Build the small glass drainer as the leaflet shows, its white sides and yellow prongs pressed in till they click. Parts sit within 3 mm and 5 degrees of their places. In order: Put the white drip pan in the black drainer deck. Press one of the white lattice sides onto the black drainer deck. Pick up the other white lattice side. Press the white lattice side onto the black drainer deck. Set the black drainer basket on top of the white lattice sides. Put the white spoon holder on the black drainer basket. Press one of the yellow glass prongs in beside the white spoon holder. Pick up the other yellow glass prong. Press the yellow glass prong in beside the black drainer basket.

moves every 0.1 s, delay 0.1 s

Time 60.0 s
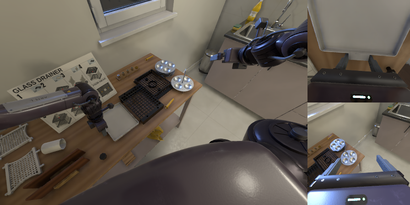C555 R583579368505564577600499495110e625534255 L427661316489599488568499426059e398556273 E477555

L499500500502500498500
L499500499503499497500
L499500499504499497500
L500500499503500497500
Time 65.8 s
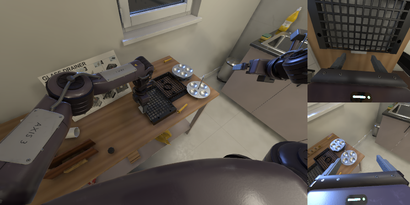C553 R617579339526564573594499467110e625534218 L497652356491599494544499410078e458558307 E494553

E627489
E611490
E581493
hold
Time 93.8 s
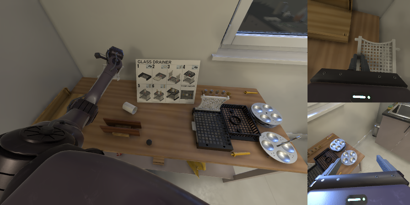C551 R655580260561564547561499421110e597535154 L422625416448583518510485598011e430596320 E527550

L499491499
hold
hold
hold
hold
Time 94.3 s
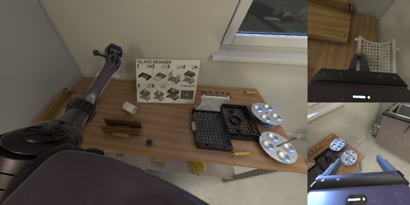C551 R655580260561564547561499421110e597535154 L422623416448583519510484598011e430596320 E527550

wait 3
B500498501
B500493504
L501499498 B501484508
B501476512
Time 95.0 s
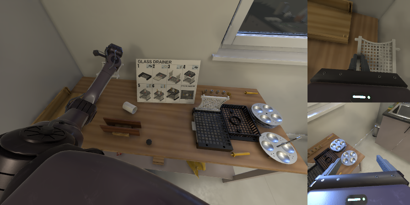C551 R656579259562563547561498421110e599535153 L422623415448583519510484598011e431596319 E527550

B502468515
B502461518
B503455521
B504450525
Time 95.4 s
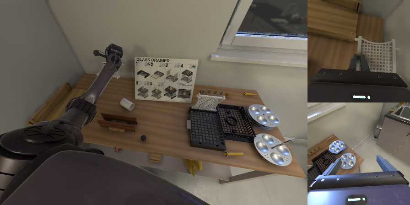C551 R656580259561564547561499421110e598535154 L422623415448583519510484598011e430596319 E527550

B504445527
B504441529
B504439529
B505437530
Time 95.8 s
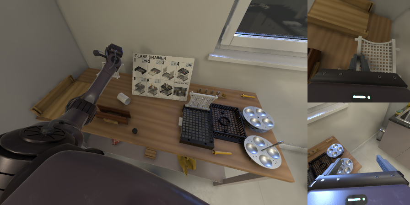C551 R655580260561564547561499421110e598535154 L422623416448583519510484598011e430596319 E527550

B505437531
B505437531
B504438530
B504441529
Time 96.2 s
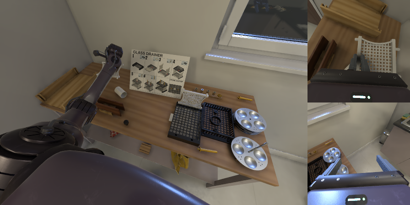C551 R655580260561564547561499421110e597535154 L422623416448583519510484598011e430596320 E527550

L499499499 B504445527
B504450525
B503455522
B502461519
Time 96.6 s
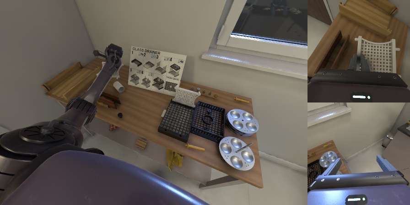C551 R655580260561564547562499421110e597535154 L421622416448583519510484598011e429596320 E527550

B502468516
B501475512
B501483508
B500491504
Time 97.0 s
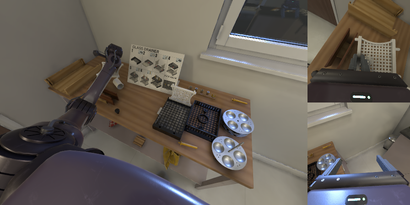C551 R655580260561564547562499421110e596535154 L421622416448583519510484598011e429596320 E527550

hold
hold
hold
hold
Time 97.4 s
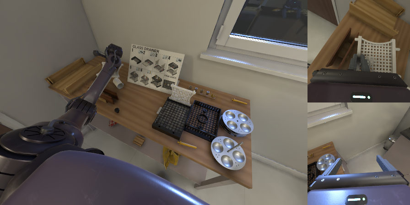C551 R655579260561563547562499421110e598535153 L422623416448583519510484598011e430596319 E527550

hold
hold
hold
hold
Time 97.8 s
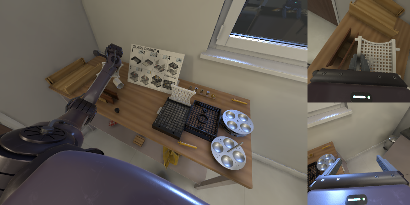C551 R655580260561564547561499421110e597535154 L422623416448583519510484598011e429596320 E527550

hold
L501492499504498500500
L504485498509496500500
L512483495513494499500
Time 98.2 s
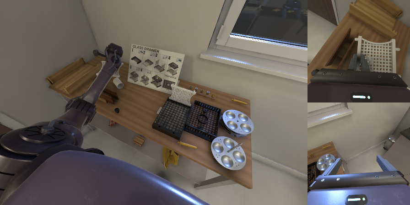C551 R655580260561564547561499421110e597535153 L423620415447582523507477597011e428596319 E527550

L520484493515492498500
L524487493516492498500
L526491492517493497500
L526494492517494495500
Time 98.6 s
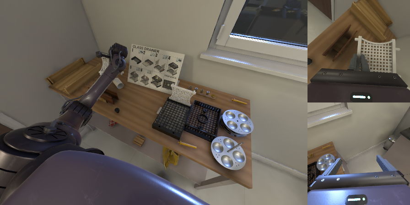C551 R655580260561564547561499421110e597535154 L433614413447576536495454589011e424597316 E527550

L526496492516494494500
L526497492516494493500
L525497492516494493500
L525497492516495492500
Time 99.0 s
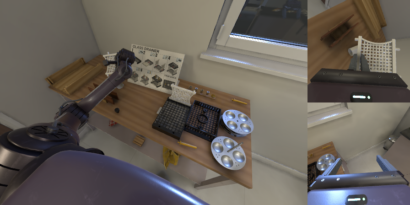C551 R655580260561564547561499421110e597535154 L445613410450571550482435574011e421597314 E527550

L525498491515496490500
L525499491515496490500
L524499490515496489500
L523498489514497488500
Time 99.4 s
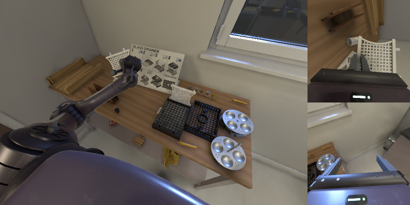C551 R655580260561564547561499421110e597535154 L456613406457565563467424555011e418596313 E527550

L523498488513497488500
L522498487513497487500
L521498486512498486500
L520498486512499486500
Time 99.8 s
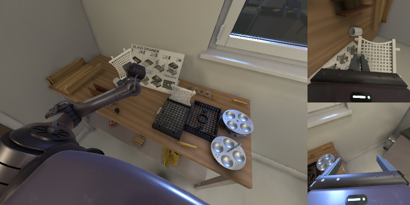C551 R655580260561564547561499421110e597535154 L466612400467559574449423539011e416595312 E527550

L520499485511499486500
L519499484510499485500e499496502
L518498484510499484500
L518498484509499484500
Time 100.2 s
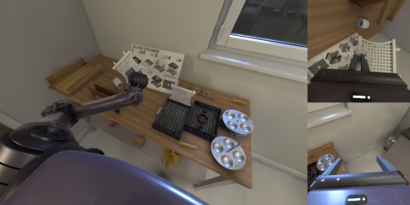C551 R655580260561564547561499421110e597535154 L475612394479553582431432526011e414593313 E527550

L517498483508500484500
L516498482508500483500e495503494
L515498482507500483500e495503494
L515498482507501483500e497508490
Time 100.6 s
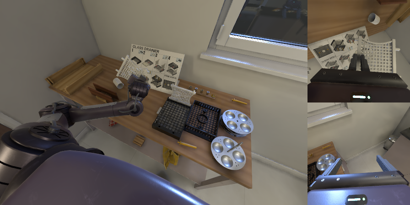C551 R655580260561564547562499421110e597535154 L482611387491547588416449518011e412593311 E527550

L515499481506502482500e500514485
L514499480505502482500e498518479
L513498481504502482500e497515479
L512498481503502482500
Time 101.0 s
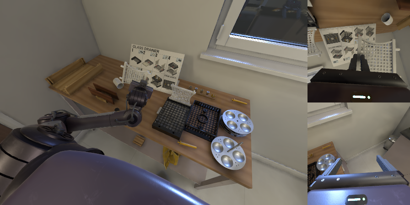C551 R655580260561564547561499421110e597535154 L489611378505540591405473518011e410599303 E527550

L512498481503502482500
L512498481503503482500
L512498480502503482500
L512499480500503482500
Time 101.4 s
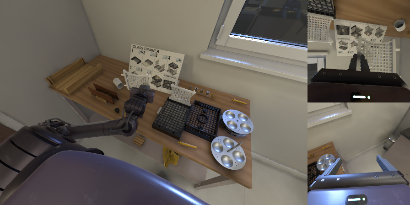C551 R655580260561564547561499421110e598535154 L495610369521533592402503521011e406600296 E527550

L512499481500504482500
L512498481499504482500
L512498481498504482500
L512498481498504482500
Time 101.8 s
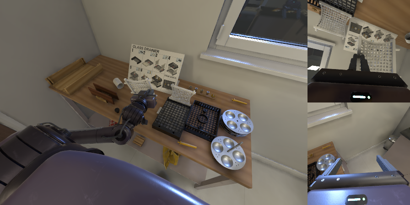C551 R655580260561564547561499421110e598535154 L500610362533528590407527526011e401598292 E527550

L511499481498504482500e491492497
L511499481497505482500e491490498
L511499481496505483500e492492497
L511499481495505483500
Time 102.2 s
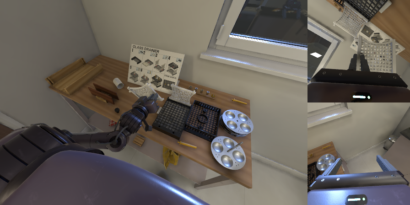C551 R655580260561564547561499421110e598535154 L506609354546522586420552529011e398595290 E527550

L511499481495506483500
L510499481495506483500
L510500481494506484500
L511501481493506484500
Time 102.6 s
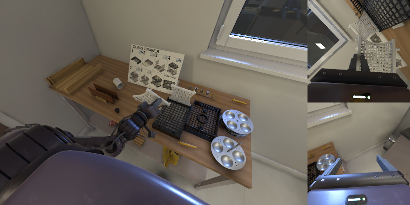C551 R655580260561564547561499421110e598535154 L511609345558516580439573530011e395593288 E527550

L510502482493506484500
L510502482492506485500
L510503482492507485500
L509504482492507485500
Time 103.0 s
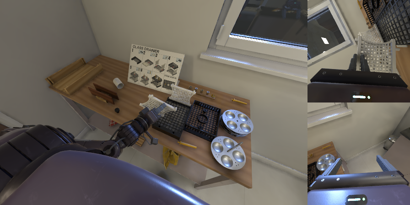C551 R655580260561564547561499421110e598535155 L517611337570509571464590524011e394592287 E527550

L509506482491507486500
L508508484490507486500
L507509486490508486500
L506512488490508487500
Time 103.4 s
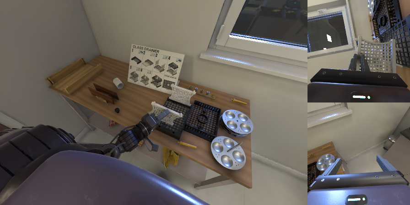C550 R655580260561564547561499421110e598535155 L520614331578504563484598514011e394592286 E527550

L504514491490508488500
L502512494491506490500
L500509497494504493500
L499505499497503497500
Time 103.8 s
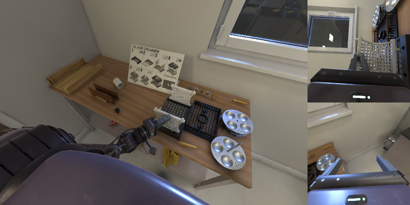C551 R655580260561564547562499421110e598535155 L522620328584500555500600501011e394592286 E527550

L499501500
L499499500500500500500
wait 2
L499499499
L499500499
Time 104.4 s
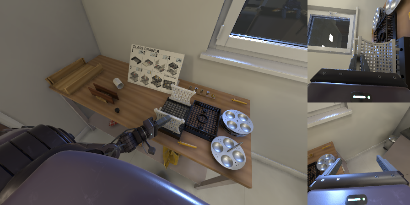C551 R655580260561564547561499421110e598535155 L522620328584500554500600500011e394592286 E527550

L500502500
L500504500
L499505500
L499507499
